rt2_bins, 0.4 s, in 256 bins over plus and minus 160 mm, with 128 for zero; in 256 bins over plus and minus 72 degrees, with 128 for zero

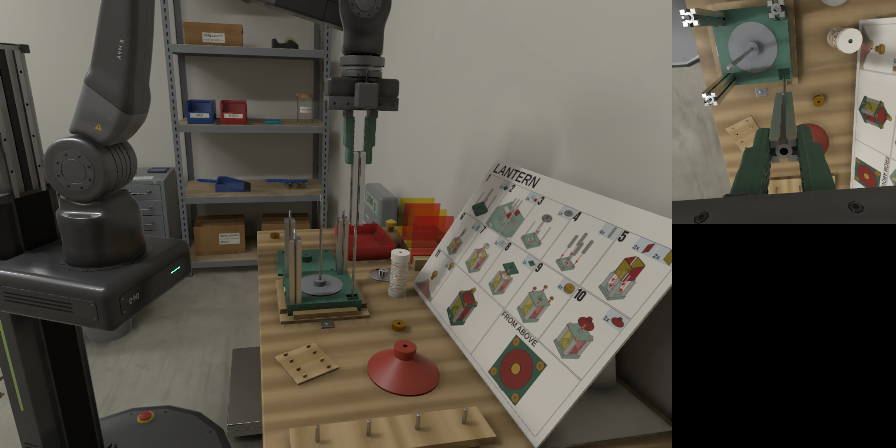R 558 28 286, 1 -4 -100, 91 41 -1, 20. Base. Camera 688 -660 406, -22 92 -32, 97 24 3

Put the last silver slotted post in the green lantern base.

0 128 130 115 128 128 128 230 128 128 128
